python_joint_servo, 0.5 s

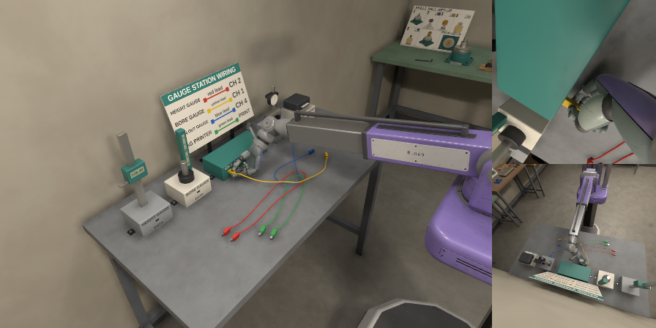R joints 1 78 275 45 -69 87, 857 158 902, 24 96 -16, 5 -17 -98, 2, tips 19 52 115, 20 72 123, 3 67 125, -8 25 74, -19 28 73. Torso joints 700. Base. Camera 63 926 1720, 56 -59 -58, -76 -65 -6
arm.servo_j([0.016, 1.360, 0.275, 0.793, -1.204, 1.512])
arm.gripper.move(0.002)
arm.move_thumb(0.019, 0.052, 0.115)
arm.move_index(0.020, 0.072, 0.123)
arm.move_middle(0.003, 0.067, 0.125)
arm.move_ring(-0.008, 0.025, 0.074)
arm.move_little(-0.019, 0.028, 0.073)
torso.move(0.700)
base.move(0.000, 0.000, 0.000)

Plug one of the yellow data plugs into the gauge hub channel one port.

arm.servo_j([0.017, 1.359, 0.269, 0.797, -1.197, 1.505])
arm.gripper.move(0.000)
arm.move_thumb(0.016, 0.061, 0.111)
arm.move_index(0.020, 0.060, 0.121)
arm.move_middle(0.004, 0.059, 0.123)
arm.move_ring(-0.008, 0.026, 0.077)
arm.move_little(-0.016, 0.029, 0.072)
